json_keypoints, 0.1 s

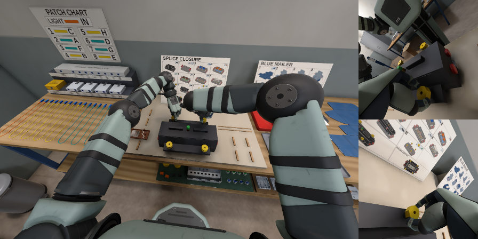R 561 -80 103, 0 0 -100, 81 -58 0, 13, tips 12 22 104, 13 57 105, 6 38 53, -9 36 47. L 563 81 102, 0 -2 -100, 83 56 -1, 13, tips 12 -22 104, 14 -57 105, 5 -38 53, -8 -37 47. Base. Head 6 49. Camera 133 8 583, 65 7 -75, 10 -99 0
{"right": {"points": [561.3, -79.2, 222.7, 547.9, -70.0, 102.6, 574.5, -89.3, 102.7], "thumb": [12.3, 22.2, 104.2], "index": [12.9, 57.2, 105.3], "middle": [5.6, 38.1, 52.6], "ring": [-8.8, 36.5, 46.6]}, "left": {"points": [563.0, 82.8, 221.7, 576.5, 90.0, 101.5, 549.2, 71.4, 101.9], "thumb": [12.1, -22.0, 103.7], "index": [13.7, -57.0, 105.4], "middle": [5.4, -38.1, 52.9], "ring": [-8.2, -36.6, 46.5]}, "base": [0.0, 0.0, 0.000], "head": [0.103, 0.851]}

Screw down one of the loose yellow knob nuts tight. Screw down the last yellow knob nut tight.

{"right": {"points": [561.7, -78.8, 222.9, 553.5, -73.5, 102.9, 569.7, -85.2, 103.0], "thumb": [13.4, 25.2, 103.2], "index": [12.9, 54.2, 104.2], "middle": [5.6, 37.6, 53.3], "ring": [-8.8, 36.0, 47.0]}, "left": {"points": [563.3, 83.0, 221.9, 571.4, 86.7, 101.8, 554.9, 75.4, 102.0], "thumb": [12.1, -23.9, 103.7], "index": [13.7, -54.0, 105.4], "middle": [5.4, -37.7, 53.1]}, "base": [-0.1, 0.0, 0.000]}
